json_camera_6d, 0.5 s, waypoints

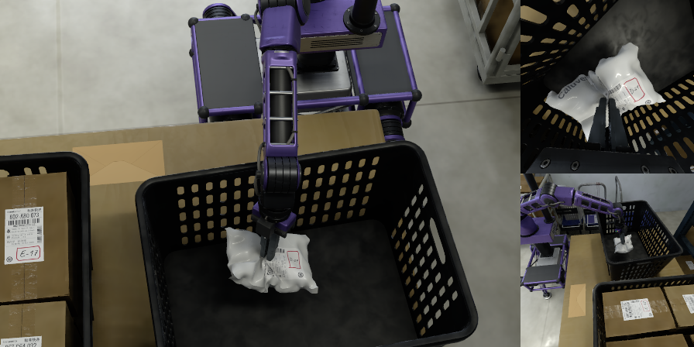R 16 165 1806, -9 67 74, 84 45 -31, 4. Camera 1868, 5 -47 -88
{"arm": {"position": [0.016, 0.165, 1.806], "rotation": [0.539, -0.589, 0.603, 0.837, 0.453, -0.306], "gripper": 0.004}}

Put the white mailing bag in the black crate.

{"arm": {"position": [0.010, 0.209, 1.893], "rotation": [0.540, -0.616, 0.573, 0.837, 0.464, -0.291], "gripper": 0.006}}
